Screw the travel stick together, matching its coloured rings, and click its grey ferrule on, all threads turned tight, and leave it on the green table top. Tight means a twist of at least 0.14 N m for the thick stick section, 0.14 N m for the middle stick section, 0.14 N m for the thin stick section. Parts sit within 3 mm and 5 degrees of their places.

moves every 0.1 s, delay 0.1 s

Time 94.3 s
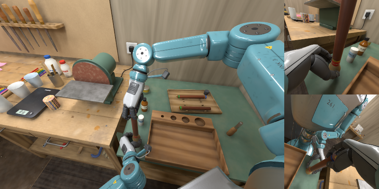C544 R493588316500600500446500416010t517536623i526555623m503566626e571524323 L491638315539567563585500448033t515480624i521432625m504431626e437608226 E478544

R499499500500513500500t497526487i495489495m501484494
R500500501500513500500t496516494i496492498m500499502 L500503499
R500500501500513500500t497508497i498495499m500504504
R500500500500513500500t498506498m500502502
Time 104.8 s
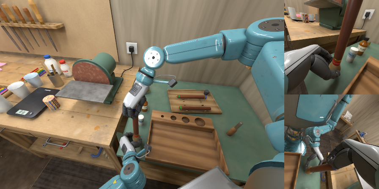C544 R493588315499600501427500432000t518544622i521554624m504553623e577522321 L491638315539567563585500447033t517480624i520432625m504432625e437608226 E478544

Rt497475503i500520501m500521502
Rt498474502i500519501m500517501
Rt498480501
Rt499488500
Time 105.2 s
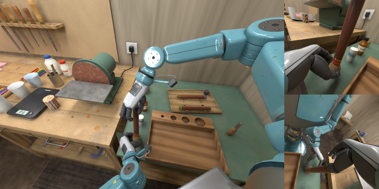C544 R493588315499600501427500432039t516520624i521574625m504574625e577522321 L491638315539567563585499447033t515480624i520433625m504432625e437608226 E478544

Rt500498500
Rt500503500
Rt500504500
hold
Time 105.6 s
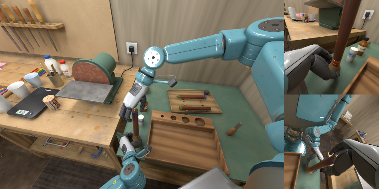C544 R493588315499600501427500432046t515515624i521576625m504576625e577522321 L491638315539567563585500447033t515480624i520433625m504432625e437608226 E478544

hold
R500500501499499500500t500505500i500496500m500496500
R500499501
Rt500504500i500496500m500496500
Rt500504500i500496500m500496500
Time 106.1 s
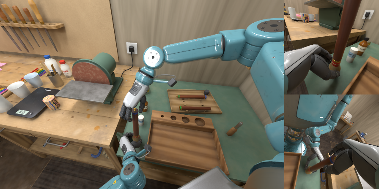C544 R493588315499600500427499431038t515520624i521573625m504573625e577522322 L491638315539567563585500447033t515480624i520433625m504432625e437608226 E478544

Rm500496500
Rt500504500i500497500m500496500
R500500500499500500500t500504500i500497500m500496500
Rt500504500i500497500m500496500
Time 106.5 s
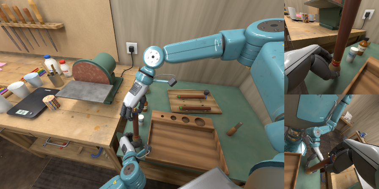C544 R493588315499600501427499431030t515524624i521569625m504568625e577522322 L491638315539567563585500447033t515480624i520433625m504432625e437608226 E478544

Rt500504500i500497500m500496500
Rt500504500i500497500m500496500
Rt500504500i500497500m500496500
Rt500499500i500497500m500501500
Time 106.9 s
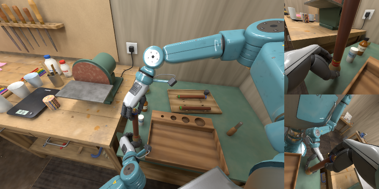C544 R493587315499600500427499431021t515528625i521565625m504563625e577523322 L491638315539567563585500447033t515480624i520433625m504432625e437608226 E478544

Ri500497501m500501500
Rt500504499i501500500m500498499
Rt501512497i500497499m500495499
Rm500496499
Rt500511497i499495498m500496499
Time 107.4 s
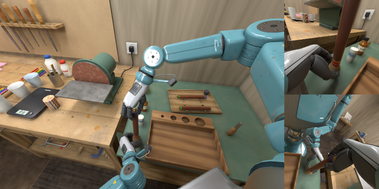C544 R493588315499600500427499431019t516530624i521564625m504563625e577523322 L491638315539567563585500447033t515480624i520433625m504432625e437608226 E478544

Rt500512497i499493498m501495498
Rt501513497
Ri500493498 Lt501476494i500515495m500507498
Lt500491498i500506498m500503499
R499501501500500499500 Lt500501500i500499500m500499500
Lt500501500
R499501500 Lt500501500i499498500m500498500
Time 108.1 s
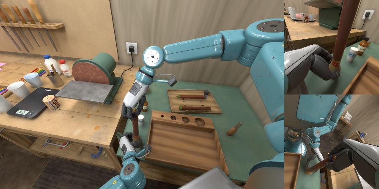C544 R493588315499600500427499431018t516530624i521564625m504563625e576523322 L491638315539567563585500447035t515482624i521432625m504431625e437608226 E478544

Rm500494498 Lt500502500i499498500m500498500
R499501500t501514496i499492498 Lt500504500i500494500m500495500
R499501500500500499500t501516495i499491497 L500496500502501499500t500507500i500490500m500492500
Rt501517494i499490496m500493497 L500490500504502497500t500503500i501492500
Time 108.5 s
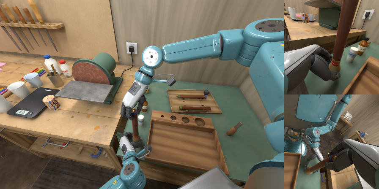C544 R493588315500600500427500432018t516530624i521563625m504563625e575522322 L491638315540566564585500447047t515487624i520424626m504425625e437608226 E478544

Rt501518494i499489496 L499481500507504494500t500499500i501496500
L498473500510506491500t500498500
Rt501513496i500493498m501495498 L498464500514507488500m500499500e475497493
Rm501494498 L498457500517508486500e472496494
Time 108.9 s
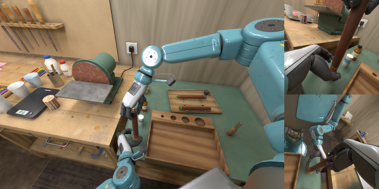C544 R493588315500600500427500432017t516531624i521563625m504563625e575522322 L491628315550554568581498442050t515486624i521421626m504421625e432608224 E478544

Rt501512496m501495498 L498455500518509486500e474495493
Rt501513496m500494498 L498456500518510486500e478495493
Rm500495498 L499461500516509487500e485497492
L500468500513507489500e496501488
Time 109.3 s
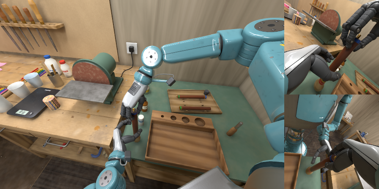C544 R493588315500600500427500432018t516530624i522563625m504563625e575522322 L491606315569521569571499430051t515486624i521420626m504421625e420606220 E478544

Rt501514496i499492498m501494498 L500479500509504493500e503504487
Rt500513496i499493498 L500488500505502496500e505503490
L500494501503501498500e503502495
Rt500512497m500495498 Le501501498
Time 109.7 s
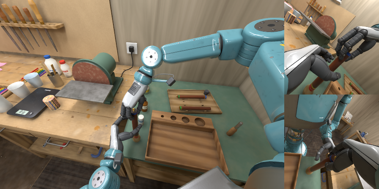C544 R493588315500600500427500432018t516530624i521563625m504563625e575522322 L491600315573510568568500427051t515486624i521420626m504421625e421607217 E478544

hold
Rt501514496i499492497m500494498
Rt501517495i499491497m500493498
Rt501519494i500490496
Rt501517495i500491497
Rt501518494i500490497m501493497
Rt501513496i499493498m501494498
R501501500500500501500t501515496i499492498
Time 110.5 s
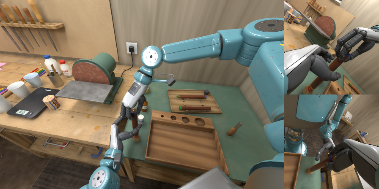C544 R493588315500600500427500431017t516530624i522563624m504563625e575522322 L491599315573509568568500426051t515486624i521420626m504421625e422607216 E478544

R502501501t500513496i499493498 L500499500
R503501502499500501500t501515496i499491498
R503501502499500501500t501517495i499490497m500493497 L500499500499500499500
Rt501518494
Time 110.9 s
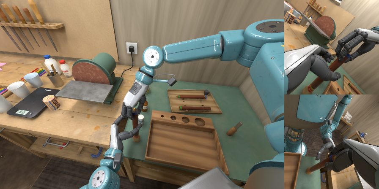C544 R494588316498600499427498431017t516530624i521563625m504563625e577523322 L491599315573509568568500427051t515486624i521420626m504421625e422607217 E478544

hold
hold
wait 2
L500501501501501501500t500495500i500505500m500505500
Le504502496
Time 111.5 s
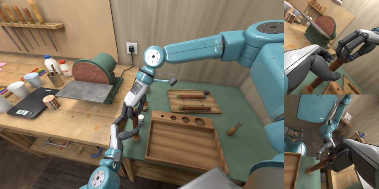C544 R494588316498600499427498431017t516531624i521563625m503563625e577523322 L492599315574509567567500426049t515485624i521422626m504422625e421607217 E478544

Lt500495500i500505500m500505500
Lt500496500i500506500m500504500e507503494
Lt500496500i500506500m500504500
Lt500496500i500506500m500504500
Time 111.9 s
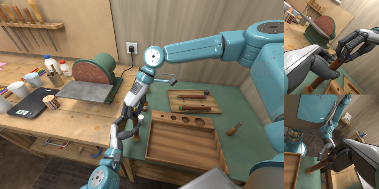C544 R494588316498600499427498431017t516531624i521563625m503563625e577523322 L491599315574509567567500426037t515480624i521428626m504427625e423608215 E478544

Lt500496500i500506500m500504500
Lt500496500i500506500m500504500
Lt500495500i500506500m500504500
Lt500495500i500506500m500504500
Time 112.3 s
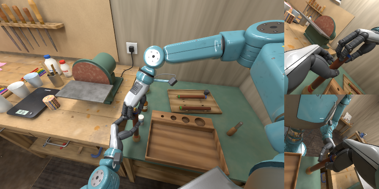C544 R494588316498600499427498431017t516531624i521563625m503563625e577523322 L491599315574509567567500426025t515475625i521436626m504433625e424608214 E478544

Lt500498500i500501500m500504501
Lt500500499m500504500
Lm500505500
Lt500490498i499509498m500502499
Lt502474493i499518494m500507497
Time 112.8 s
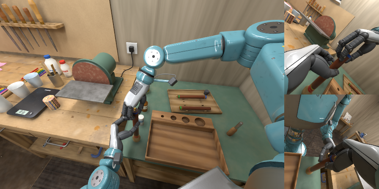C544 R494588316498600499427498431017t516531624i521563625m503562625e577523322 L491599315574509567567500426022t515474624i521437626m504437626e424608214 E478544

Rt500517495i500489496 Lt504462485i499526489m500512494
Lt505459482i498528487m501513494
Lt505460481i501529486m501514493
L500502500m501514494
hold
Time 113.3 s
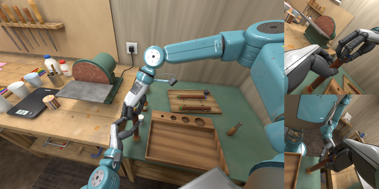C544 R494588316498600499427498431017t516530624i521562625m503562625e577523322 L491599315574509567567500426019t515472624i520438626m504437625e424608214 E478544

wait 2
Rt500509498i500495499m501496499
R500500500t501500500i500500501m500499500
Rt500499500i500501500m500501500
Rt500499500i500501500m500502500
Rt500499500i500502500m500502500
Rt500498500i500503500m500503500
Rt499493500i500507500m500508500
Rm500507500
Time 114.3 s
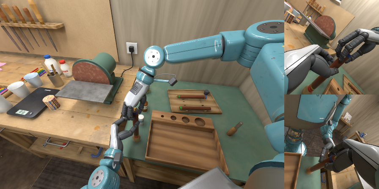C544 R494588316498600499427498431023t516527624i522566625m504565625e577523322 L491599315574509567567500426019t515471624i520438626m504437625e424608214 E478544

Rt500496500
hold
Ri499501500
Rm501500500
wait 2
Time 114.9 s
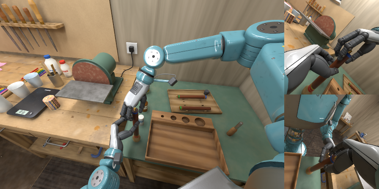C544 R494588316498600499427498431036t515521624i521572625m504572625e577523322 L491599315574509567567500426019t515471624i520438626m504437625e424608214 E478544

R500498500 L500501500
R500493500
R501486501500501500500 L500502500
R502479502500502500500
R505476505500507500500e511485493 Lt503461481m500514493
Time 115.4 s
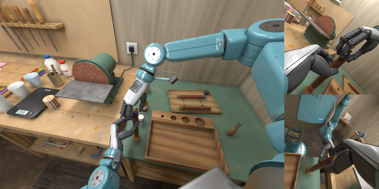C544 R494584316498600499427498432036t515521624i521572625m504572625e578521321 L491599315574508567567500426019t516471624i520438626m504437625e424608214 E478544

R511477509500514500500
R518483516500523499500
R525491522500530499500
R531499527500534499500e538497479
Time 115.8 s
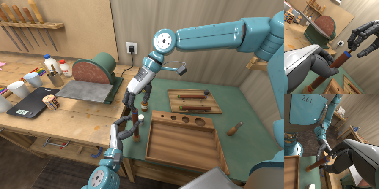C544 R498575320499600500415499448036t515521624i521572625m504572625e586517317 L492599315574508567567501426019t516472624i520438626m504437625e424608214 E478544

R535505531500536499500e538500477
R538510534500535500500e537510477
R541514536500534500500e534518478
R544516538500533499500e529522480
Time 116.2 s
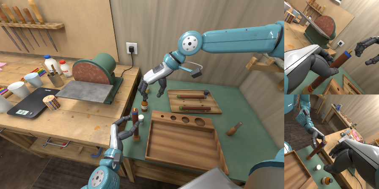C544 R515578335499600500400499503036t515521624i521572625m504572625e605520306 L491599315574508567567501426019t516472624i520438626m504437625e424608214 E478544

R545517540500532499500e525521481
R545518540501532499500
R545518539501532499500 Lt502461482i499529487
R544518539500531500500
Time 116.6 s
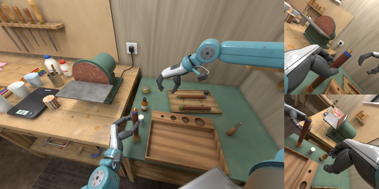C544 R534585351500600500413500549036t515521624i521572625m504572625e614528298 L491599315574508567567501426019t515472624i520438626m504437625e424608214 E478544

R545518540500531500500
R544520539501531499500
R542523538501530498500
R540528536502528497500
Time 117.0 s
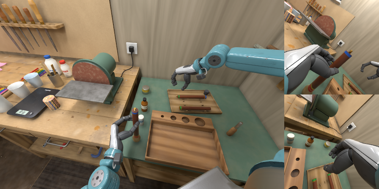C544 R553593368500600500443500582036t515521624i521572625m504572625e615531297 L491600315574509567567500426019t516472624i522438626m504437625e424608214 E478544

R538533534503526496500
R535537532503523495500
R533540531503521495500
R530542529504519495500
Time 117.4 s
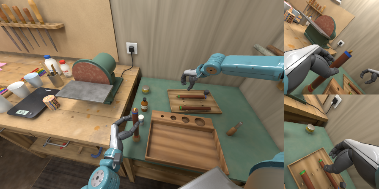C544 R570608382506600502477499597036t515521624i521572625m504572625e610534303 L491600315574509567567500426019t516472624i522438626m504437625e424608214 E478544

R526541526504517495500
R520537521503514495500
R513531514502510497500
R507524508501505498500
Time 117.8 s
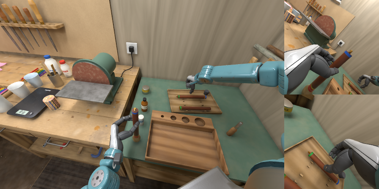C544 R581624392513599504500496600036t515521624i521572625m504572625e602540310 L491600315574509567567500426019t516472624i522438626m504437625e424608214 E478544

R503516504
R500508501
R499503500500500500500
R499501500
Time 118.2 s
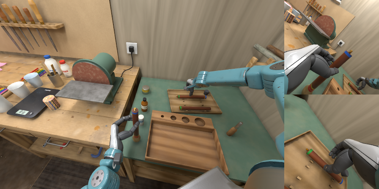C544 R582630393514599504503496600036t515521624i521572625m504572625e600543311 L492600315574509567567500426019t516472624i522438626m504437625e424608214 E478544

hold
hold
hold
R500502500t500502500m500499500
R500505500t500508498i500496499m500497499
